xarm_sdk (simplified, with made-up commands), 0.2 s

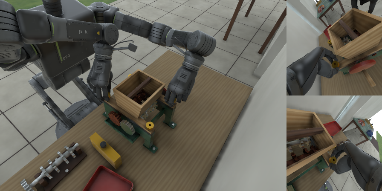R 403 -72 940, 0 0 -100, 46 -89 0, 19, tips 15 30 124, 24 64 125, 6 63 124, -10 40 61, -21 39 55. L 614 72 941, 0 1 -100, -7 100 1, 18, tips 14 -31 124, 24 -64 125, 5 -63 124, -10 -40 60, -21 -40 55. Base. Camera 781 -344 1455, -39 53 -76, 78 62 3
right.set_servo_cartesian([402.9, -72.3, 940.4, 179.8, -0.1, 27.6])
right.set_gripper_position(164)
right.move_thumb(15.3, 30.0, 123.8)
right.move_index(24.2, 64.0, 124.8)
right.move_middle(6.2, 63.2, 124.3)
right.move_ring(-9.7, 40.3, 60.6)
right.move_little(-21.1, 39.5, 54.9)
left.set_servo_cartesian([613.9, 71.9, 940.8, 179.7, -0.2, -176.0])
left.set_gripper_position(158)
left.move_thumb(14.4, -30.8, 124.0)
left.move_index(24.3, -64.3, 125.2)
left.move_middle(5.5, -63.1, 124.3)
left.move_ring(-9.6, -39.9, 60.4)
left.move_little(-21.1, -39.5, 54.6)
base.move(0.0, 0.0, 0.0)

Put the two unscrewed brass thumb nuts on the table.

right.set_servo_cartesian([403.2, -72.4, 942.7, 179.8, 0.0, 43.1])
right.set_gripper_position(35)
right.move_thumb(18.4, 55.0, 113.8)
right.move_index(21.8, 49.9, 119.9)
right.move_middle(5.7, 51.1, 119.3)
right.move_ring(-9.7, 40.4, 59.3)
right.move_little(-20.1, 40.5, 53.6)
left.set_servo_cartesian([612.2, 71.3, 942.8, 179.9, 0.2, -154.0])
left.set_gripper_position(29)
left.move_thumb(17.9, -57.2, 113.9)
left.move_index(21.8, -48.9, 119.6)
left.move_middle(5.1, -52.1, 119.6)
left.move_ring(-9.6, -40.9, 57.4)
left.move_little(-21.1, -40.5, 52.6)
